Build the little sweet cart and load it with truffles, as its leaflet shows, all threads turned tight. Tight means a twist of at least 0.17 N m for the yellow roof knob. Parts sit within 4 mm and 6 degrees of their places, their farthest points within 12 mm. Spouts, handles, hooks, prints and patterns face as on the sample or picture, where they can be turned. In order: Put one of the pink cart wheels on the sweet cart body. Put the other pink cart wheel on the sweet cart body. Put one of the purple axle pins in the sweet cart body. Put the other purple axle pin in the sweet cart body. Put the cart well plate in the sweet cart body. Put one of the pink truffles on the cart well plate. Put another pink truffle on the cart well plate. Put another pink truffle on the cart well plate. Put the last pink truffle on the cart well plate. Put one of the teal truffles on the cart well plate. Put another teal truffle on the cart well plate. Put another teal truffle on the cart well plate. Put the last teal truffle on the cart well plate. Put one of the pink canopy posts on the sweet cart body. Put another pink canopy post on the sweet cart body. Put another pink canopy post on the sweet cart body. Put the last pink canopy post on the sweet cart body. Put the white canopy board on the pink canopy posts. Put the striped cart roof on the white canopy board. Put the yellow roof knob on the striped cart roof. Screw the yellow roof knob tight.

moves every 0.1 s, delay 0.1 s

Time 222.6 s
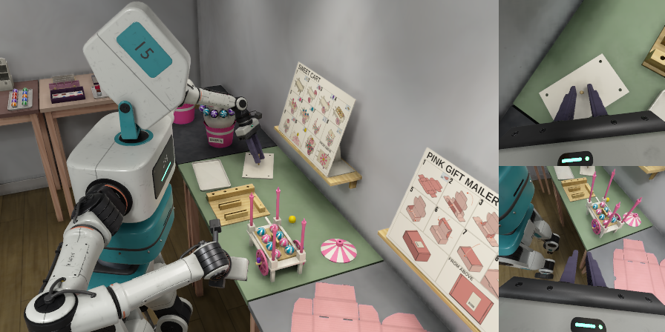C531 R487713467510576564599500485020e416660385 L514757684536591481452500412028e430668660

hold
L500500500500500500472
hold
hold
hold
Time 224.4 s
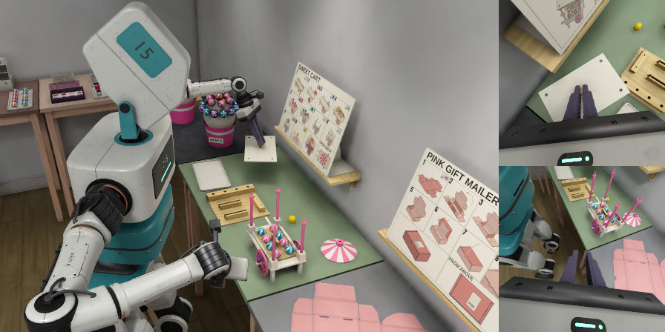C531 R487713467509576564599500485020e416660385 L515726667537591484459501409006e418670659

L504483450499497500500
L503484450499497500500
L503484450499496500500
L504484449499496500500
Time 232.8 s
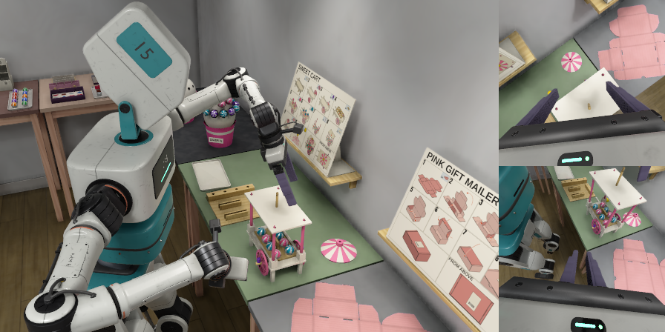C531 R487713467510576564599500485020e416660385 L537698538536593496489500401108e492640612

L545528508500497503460
L545528508500497504476
L545528509500496504500e511516478
L543529508501496503500e510515474
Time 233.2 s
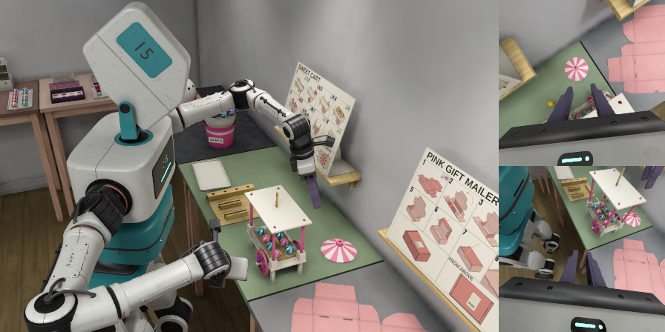C531 R487713467510576564599500485020e416660385 L556710541529596498495500400044e497648606

L540532507500496503500e510519471
L533539506500497502500
L524546504500498502500
L515550502500498501500
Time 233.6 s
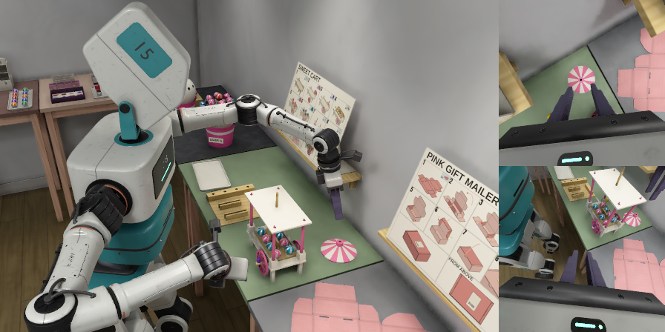C531 R487713467510576564599500485020e416660385 L573725544523597500500500400044e501657593

L508549501500498500500
L504539500500499500500
L502526500
L500513499
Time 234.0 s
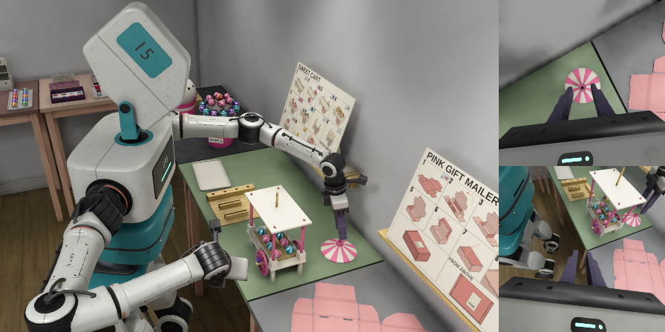C531 R487713467510576564599500485020e416660385 L578745545520598500503500400044e502669586

hold
hold
hold
L501506501
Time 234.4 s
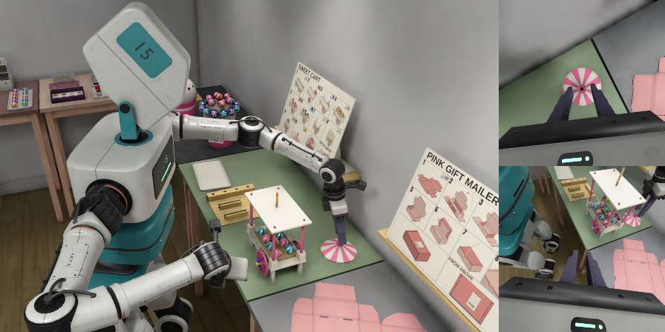C531 R487713467510576564599500485020e416660385 L578749545521598500503500400044e502671586

L501513501
L501515500
L500513500e501504495
L500507500
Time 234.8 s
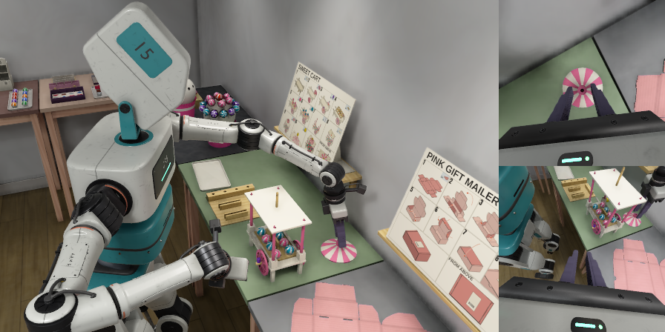C531 R487713467510576564599500485020e416660385 L578753545521598500503500400044e501673584

L500502500
L500500500
L500500500500500500494
hold
hold
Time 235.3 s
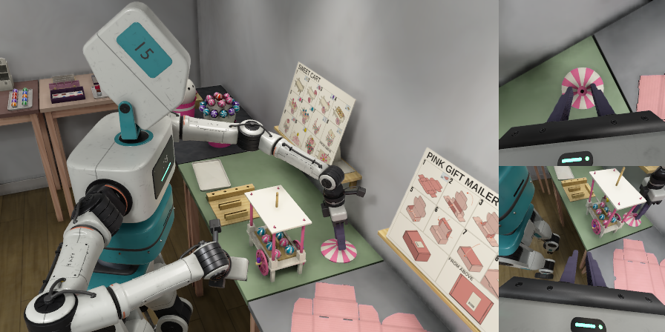C531 R487713467510576564599500485020e416660385 L578755545521598500503500400044e501673584

hold
L500500500500500500494
hold
L500500500500500500494
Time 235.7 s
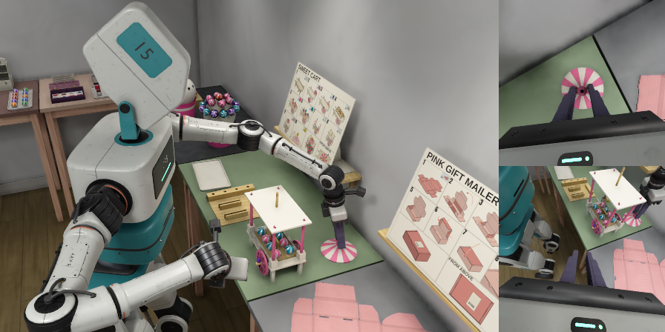C531 R487713467510576564599500485020e416660385 L578755545521598500503500400032e501673584

hold
L500500500500500500494
hold
L500500500500500500494
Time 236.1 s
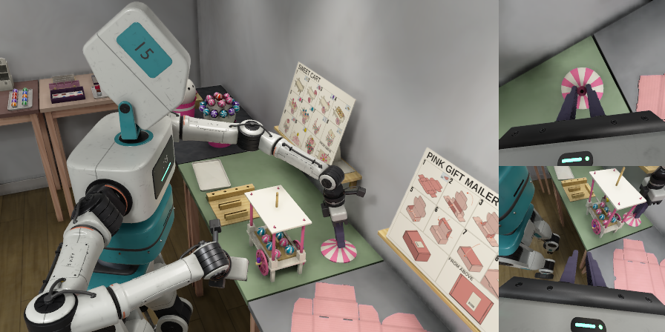C531 R487713467510576564599500485020e416660385 L578755545521598500503500400022e501673584

hold
L500499500500500500494
L500495500
L500488500
L500474500500499500500
L499461500
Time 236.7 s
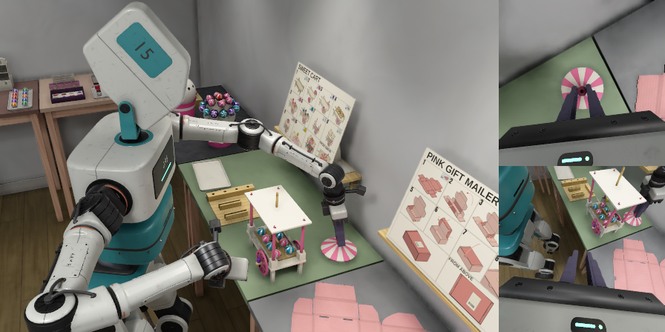C531 R487713467509576564599500485020e416660385 L578752545521598500503500400022e502672585

L499451500500498500500
L498446500500498501500e499470503
L496445500500498501500
L495446499501498500500
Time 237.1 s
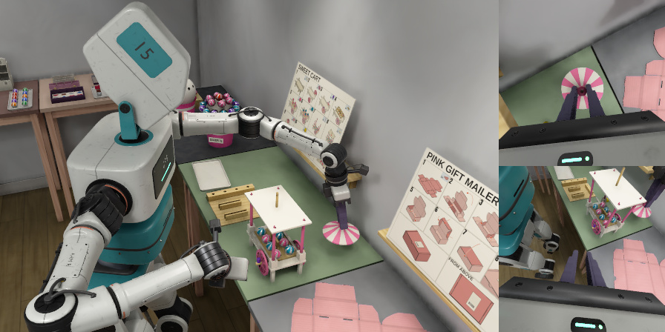C531 R487713467509576564599500485020e416660385 L578732545521598501505500400022e502661588

L493447499501498500500
L490446498500497501500
L485448498500497501500e493472503
L479451496500497500500e492471507
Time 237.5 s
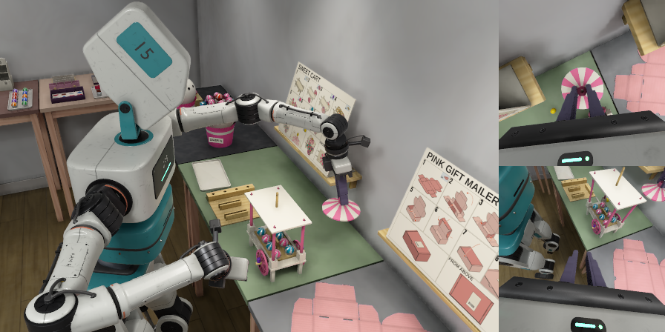C531 R487713467509576564599500485020e416660385 L574708545521598502509500400022e500650588

L468461494500495500500
L457472492500495501500
L451481492500495501500
L449485491500494501500e490486520
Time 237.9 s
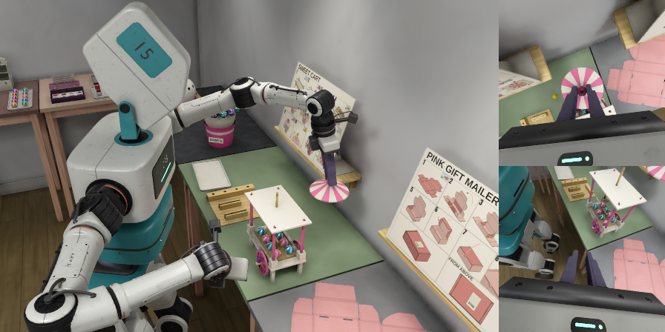C531 R487713467509576564599500485020e416660385 L561690542521598504515500401022e497639595

L448487491500494501500e490485515
L447488490500495501500e491487511
L448488490500495501500e492488507
L452490491500495501500e493488504
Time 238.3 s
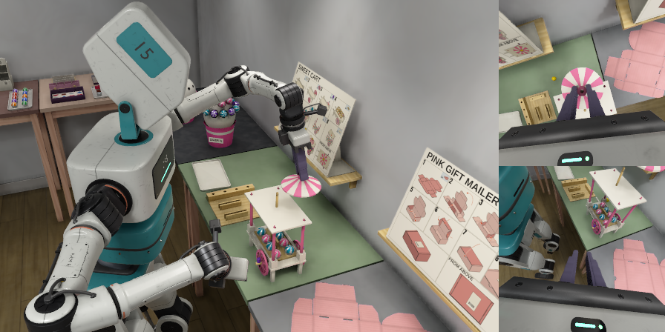C531 R487713467509576564599500485020e416660385 L538684539521598505524500403022e492633602

L468502494499496502500
L485513497
L495513499500499501500
L499505499
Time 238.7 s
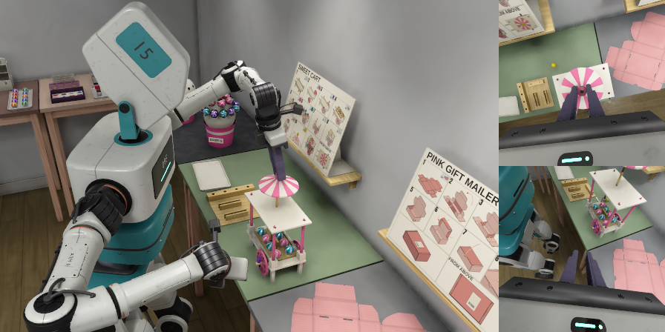C531 R487713467510576564599500485020e416660385 L523684536520598506529500404022e491630604

hold
hold
L500505499499499500500
L500509499
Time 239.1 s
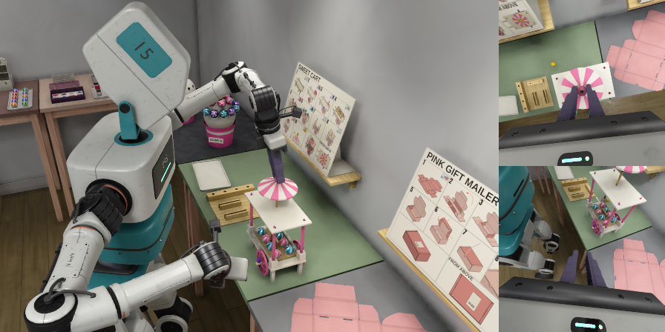C531 R487713467510576564599500485020e416660385 L523685536520598506530500404022e491631604

L500510499
L500509500
L500505500
hold
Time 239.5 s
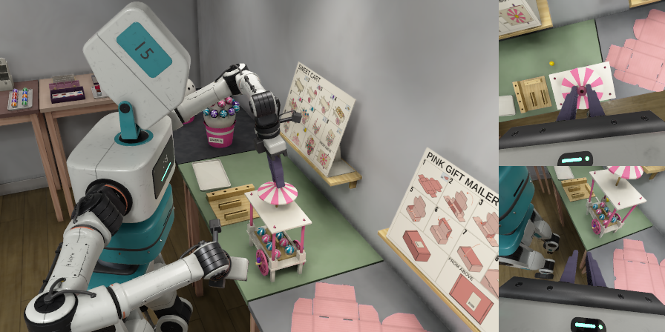C531 R487713467510576564599500485020e416660385 L523689536520598506530499405022e492633604

hold
L500509500
L500518500
L500523500
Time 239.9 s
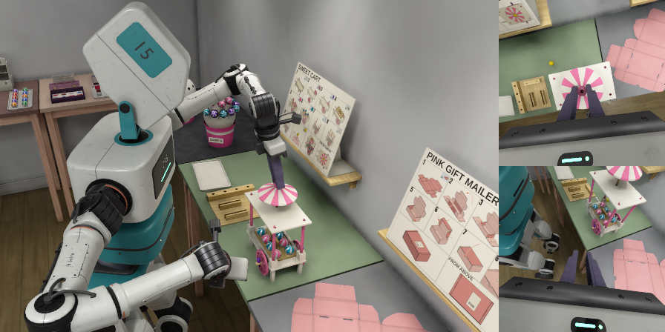C531 R487713467510576564599500485020e416660385 L523691536520598506530499405022e492634604

L499530500
L500536501
L504502500500500501500
L504502501500500501500
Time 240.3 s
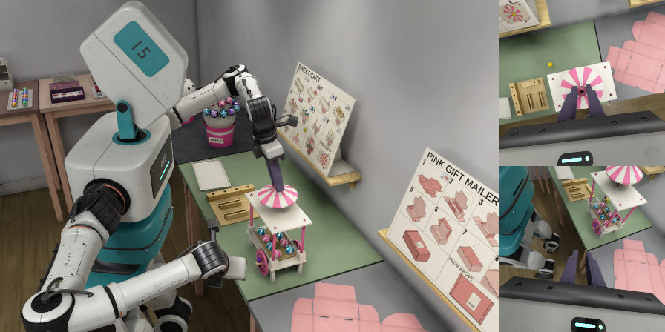C531 R486712467510576564599499485020e416660385 L522692535524597505531498405022e493634605

hold
hold
hold
L502502501500502502500
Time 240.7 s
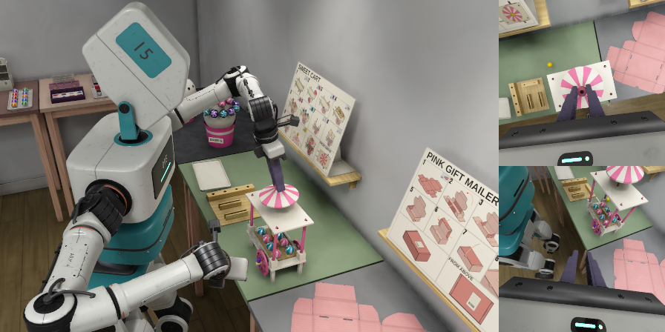C531 R486713467510576564599500485020e416660385 L523692535523597505530498405022e492635605

L502502501500503503500
L502502501500503503500
L502502501500504503500
L502502501500504503500
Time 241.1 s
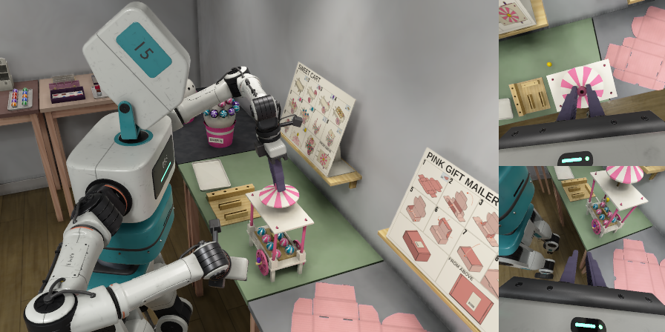C531 R487713467510576564599500485020e416660385 L524692535520598504527498404022e493635605

L502501501500503503500
L502501501500504503500
L501501501500504502500
hold
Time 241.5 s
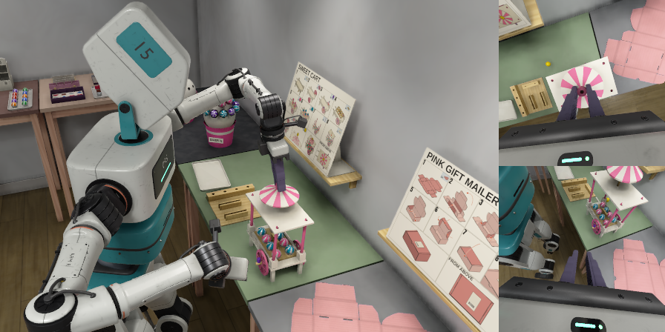C531 R487713467510576564599500485020e416660385 L524692535515599502522499402022e493636605

hold
L501503501501500500500
L501504501
hold
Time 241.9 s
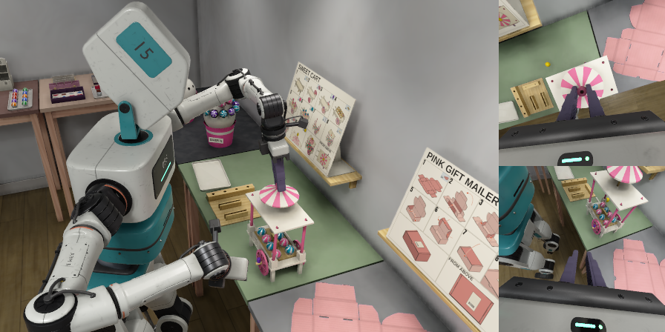C531 R487713467510576564599500485020e416660385 L524692535514599502520500402022e493637605

hold
L501502501
L501499501
hold
L500498501
hold
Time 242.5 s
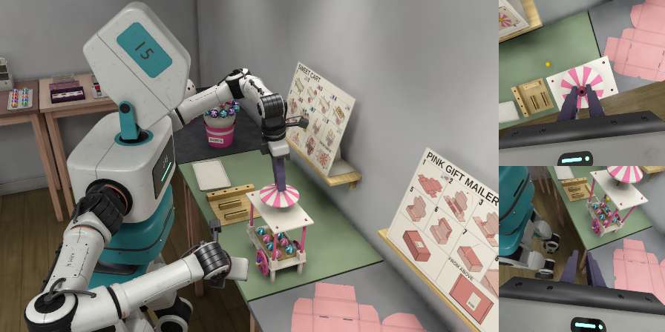C531 R487713467509576564599500485020e416660385 L524692535514599503520500402022e493637605

hold
L500500500
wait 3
L499500499
L499501499
L500503500
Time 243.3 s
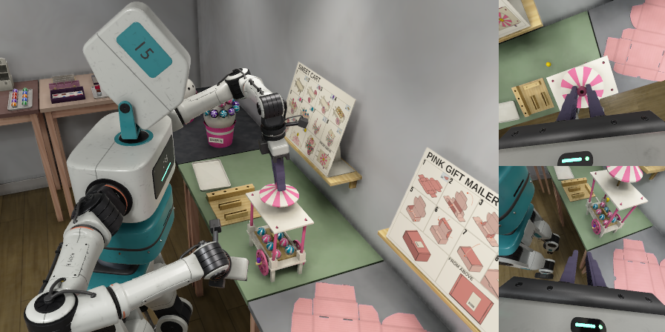C531 R487713467510576564599500485020e416660385 L524691535514599503520500402022e493636605

L500504500
L500503500
hold
hold
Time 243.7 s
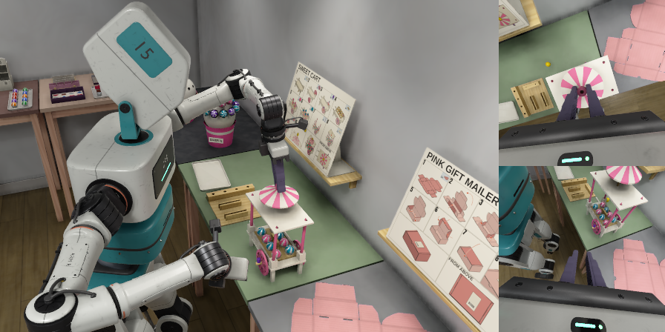C531 R487713467510576564599500485020e416660385 L524693535514599503520500402022e494637605

hold
L500506500
L500511500
L500513500
L500513500e501503502
